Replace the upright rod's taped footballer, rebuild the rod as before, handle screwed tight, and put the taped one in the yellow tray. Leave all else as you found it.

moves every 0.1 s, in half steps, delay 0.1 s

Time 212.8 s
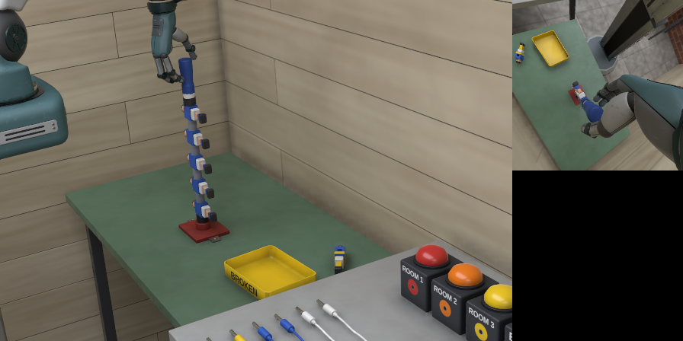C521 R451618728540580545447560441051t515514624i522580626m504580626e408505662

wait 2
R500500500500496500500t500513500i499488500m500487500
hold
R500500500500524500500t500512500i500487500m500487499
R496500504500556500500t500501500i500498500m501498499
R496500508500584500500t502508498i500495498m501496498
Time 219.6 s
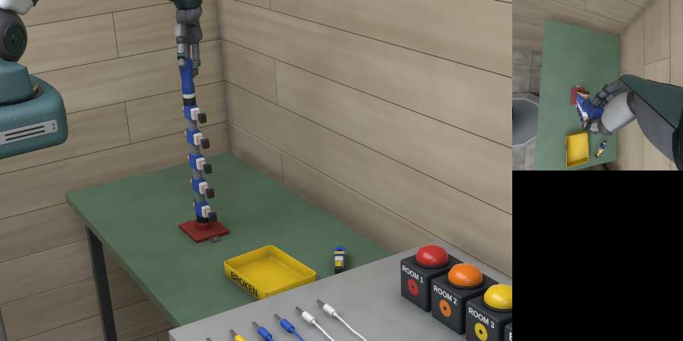C521 R450619729488581442517559579034t515522624i522569625m504573626e415517669

R504500502496526502500
R506500502496540504500m500481493
R508500500496548504500
R508500500496554504500
R510500498494556504500t511541483i496476490m500479492
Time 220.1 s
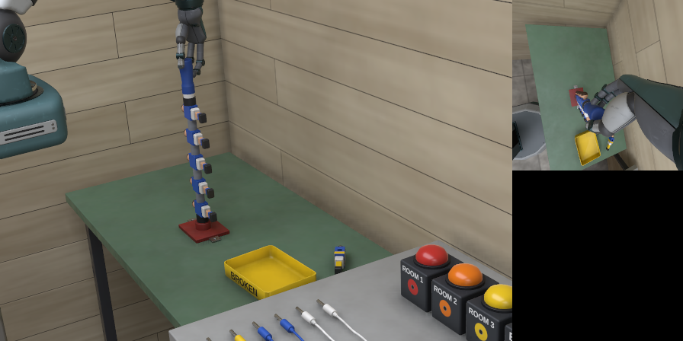C521 R450619729471582450541558571033t509523623i524567625m505574626e416515668

R512500498494554504500
R512502496494548504500t518541483
R512502494494536504500t522541483
Rt525541483m499478492
R510500494492508506500
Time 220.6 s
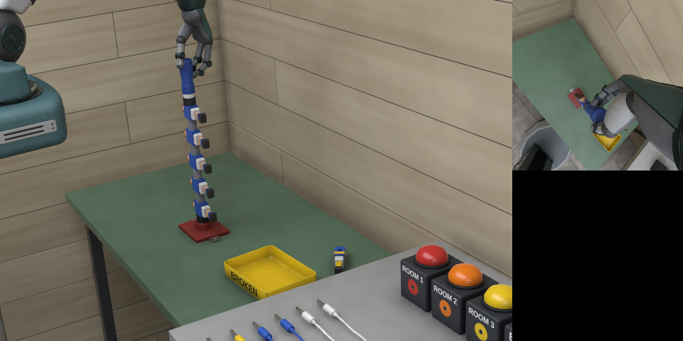C521 R450619730455582465564557552031t500524622i522565624m506574626e416514666

Rt528542482
hold
Rt516523495i498489496m499488497
Rt499500500i499500500m500499500
Rt500498500i500502500m500502500
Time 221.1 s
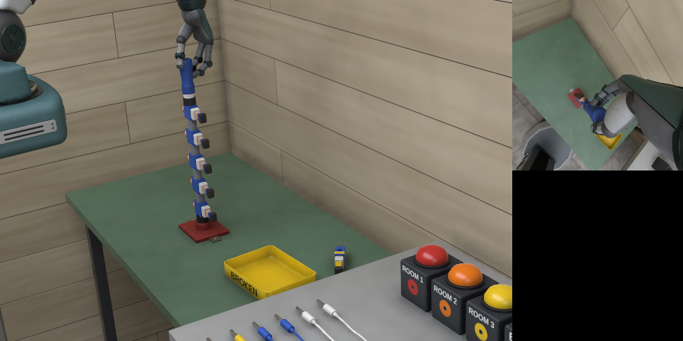C521 R450619730454582465564558551032t501523622i524565625m506574626e416514666

R508502496t500496500i499505500m500505500
Rt504490500i499512500m500511500
R502500498t510488501i499516500m499508500
Rt512491502i498514501m499503500
Rt509497502i499506501
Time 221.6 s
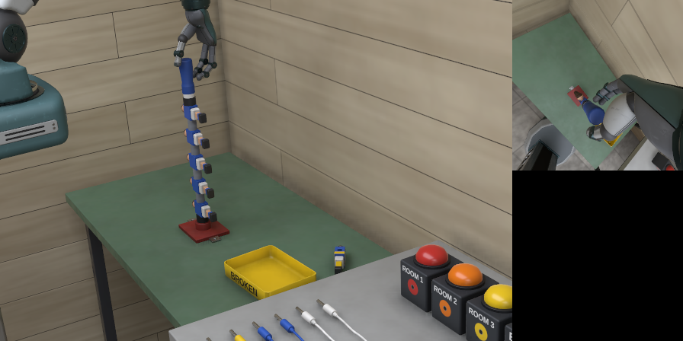C521 R451619729452580464564560548058t509510623i522582625m505583626e417516667

R498500500t505501501i499500500m499499500
hold
R502488500t502501500
R502468498
R500444498
